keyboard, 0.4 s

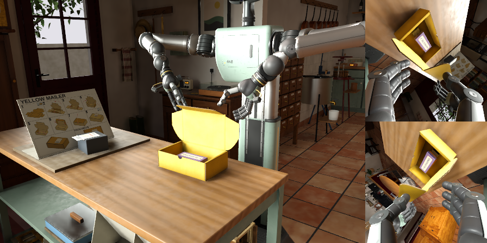R -19 256 1335, 36 74 -57, 8 58 81, 67, tips 0 -43 145, 23 41 146, 0 42 147, -23 42 147. L 181 253 1164, -64 73 24, -76 -60 -24, 68, tips 0 45 145, 23 -42 147, 0 -42 147, -23 -42 146. Base. Camera 510, -1 25 97, 100 3 0

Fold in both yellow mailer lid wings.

R> a1 f33 s16 i8 j2 L> a16 f33 s4 l9
